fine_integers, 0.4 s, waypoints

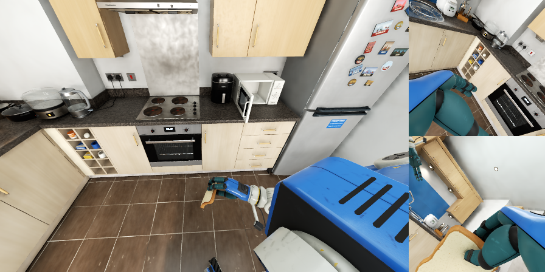R 358 -199 165, 62 57 -54, 40 37 84, 8, tips 15 35 125, 21 57 125, 4 57 126. L 389 352 299, 44 -82 -36, -76 -56 34, 96, tips 15 12 123, 21 -106 124, 4 -106 125. Base. Head -29 39. Camera 125 -38 660, 68 -37 -63, -48 -88 0
35774,-19939,16466,9863,22554,12324,774,1512,3454,12458,2147,5713,12525,385,5743,12554,38875,35199,29894,19803,-7265,10859,9600,1514,1193,12311,2122,-10562,12425,408,-10616,12531,0,0,0,-4982,6820

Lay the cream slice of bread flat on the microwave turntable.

35854,-19885,16477,9875,22559,12341,654,1505,3550,12436,2146,5674,12512,385,5711,12539,38968,35290,29836,19792,-7241,10858,9600,1513,1193,12311,2123,-10561,12426,409,-10614,12531,3556,-8433,-6,-4966,6826
